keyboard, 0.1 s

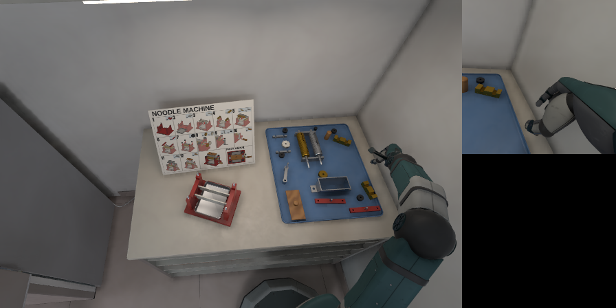R 601 879 532, -10 96 27, 75 -10 65, 22, tips 15 21 124, 15 72 125, 6 44 74. Base. Camera 1012, 0 85 53, 100 0 0

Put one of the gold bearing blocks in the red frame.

> a8 f7 w26 k1 q3 l1
